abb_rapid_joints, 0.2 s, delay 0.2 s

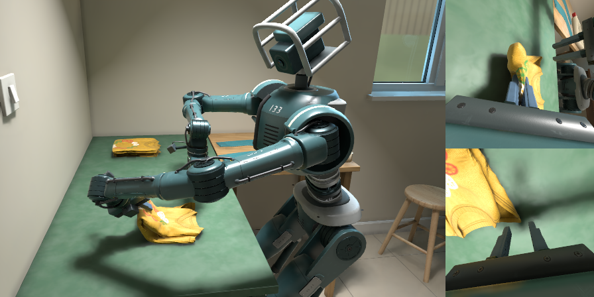R joints 84 32 -94 124 77 -88 91, 347 -75 73, 8 -1 -100, 3 -100 1, 36. L joints 79 19 -96 49 139 -87 -62, 501 48 68, -49 -61 -62, -83 12 55, 7. Torso joints 314. Base. Camera 436 1079 616, -15 -93 -33, -99 15 3
T_ROB_R: MoveAbsJ [83.8,31.6,-93.7,123.5,77.2,-87.6,90.7], vmax, fine, tool0;
T_ROB_R: g_MoveTo 35.5;
T_ROB_L: MoveAbsJ [78.9,18.5,-95.8,49.0,139.4,-87.3,-61.6], vmax, fine, tool0;
T_ROB_L: g_MoveTo 6.5;
Set_torso [314.4];
Set_base [0.0,0.0,0.0];

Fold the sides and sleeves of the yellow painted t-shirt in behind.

T_ROB_R: MoveAbsJ [80.4,31.2,-95.6,119.4,75.5,-85.2,87.6], vmax, fine, tool0;
T_ROB_R: g_MoveTo 35.4;
T_ROB_L: MoveAbsJ [78.9,18.5,-95.8,48.9,139.5,-87.5,-61.6], vmax, fine, tool0;
T_ROB_L: g_MoveTo 5.0;
Set_base [-0.2,0.1,0.0];
